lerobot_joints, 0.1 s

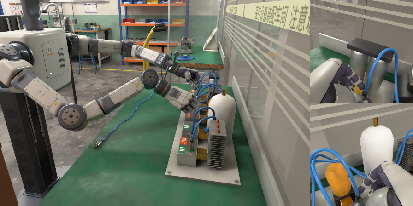R joints 52 7 -37 74 1 -65 93, 780 -50 896, 52 49 -70, 74 -66 9, 8, tips 15 31 124, 15 63 125, 7 43 74, -10 40 66, -21 39 59. L joints 79 41 -86 81 31 -47 120, 778 217 896, 53 -47 -70, -73 -68 -9, 8, tips 16 -30 124, 15 -64 125, 6 -43 73, -10 -41 66, -22 -39 59. Torso joints 594. Base. Camera 808 -936 1278, -20 90 -38, 98 22 0
{"right_j1.pos": 52.4, "right_j2.pos": 7.1, "right_j3.pos": -37.5, "right_j4.pos": 74.5, "right_j5.pos": 1.0, "right_j6.pos": -65.0, "right_j7.pos": 92.8, "right_grip.pos": 8, "right_thumb_x.pos": 15.0, "right_thumb_y.pos": 30.6, "right_thumb_z.pos": 124.0, "right_index_x.pos": 15.3, "right_index_y.pos": 63.3, "right_index_z.pos": 125.4, "right_middle_x.pos": 6.6, "right_middle_y.pos": 43.3, "right_middle_z.pos": 73.7, "right_ring_x.pos": -9.6, "right_ring_y.pos": 40.2, "right_ring_z.pos": 65.7, "right_little_x.pos": -21.4, "right_little_y.pos": 39.3, "right_little_z.pos": 59.3, "left_j1.pos": 78.7, "left_j2.pos": 41.2, "left_j3.pos": -86.0, "left_j4.pos": 80.6, "left_j5.pos": 30.6, "left_j6.pos": -46.6, "left_j7.pos": 120.0, "left_grip.pos": 9, "left_thumb_x.pos": 15.5, "left_thumb_y.pos": -30.4, "left_thumb_z.pos": 123.8, "left_index_x.pos": 15.2, "left_index_y.pos": -64.0, "left_index_z.pos": 125.1, "left_middle_x.pos": 6.4, "left_middle_y.pos": -43.3, "left_middle_z.pos": 73.3, "left_ring_x.pos": -9.8, "left_ring_y.pos": -40.6, "left_ring_z.pos": 65.7, "left_little_x.pos": -21.6, "left_little_y.pos": -39.3, "left_little_z.pos": 59.2, "t1.pos": 594.1, "forward.pos": 0.0, "left.pos": 0.0, "turn_left.pos": 0.0}

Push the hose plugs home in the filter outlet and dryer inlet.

{"right_j1.pos": 52.4, "right_j2.pos": 7.1, "right_j3.pos": -37.4, "right_j4.pos": 74.5, "right_j5.pos": 1.0, "right_j6.pos": -64.9, "right_j7.pos": 92.8, "right_grip.pos": 2, "right_thumb_x.pos": 15.0, "right_thumb_y.pos": 34.6, "right_thumb_z.pos": 124.0, "right_index_x.pos": 15.3, "right_index_y.pos": 58.3, "right_index_z.pos": 125.4, "right_middle_x.pos": 6.5, "right_middle_y.pos": 43.6, "right_middle_z.pos": 73.4, "right_ring_x.pos": -9.7, "right_ring_y.pos": 40.2, "right_ring_z.pos": 65.7, "right_little_x.pos": -21.0, "right_little_y.pos": 39.1, "right_little_z.pos": 59.3, "left_j1.pos": 78.7, "left_j2.pos": 41.2, "left_j3.pos": -86.0, "left_j4.pos": 80.5, "left_j5.pos": 30.6, "left_j6.pos": -46.6, "left_j7.pos": 120.0, "left_grip.pos": 4, "left_thumb_x.pos": 14.6, "left_thumb_y.pos": -33.4, "left_thumb_z.pos": 123.8, "left_index_x.pos": 15.2, "left_index_y.pos": -60.0, "left_index_z.pos": 125.1, "left_middle_x.pos": 6.3, "left_middle_y.pos": -43.5, "left_middle_z.pos": 74.1, "left_ring_x.pos": -9.8, "left_ring_y.pos": -40.1, "left_ring_z.pos": 65.9, "left_little_x.pos": -21.4, "left_little_y.pos": -39.3, "left_little_z.pos": 58.9, "t1.pos": 594.1, "forward.pos": 0.0, "left.pos": 0.0, "turn_left.pos": 0.0}
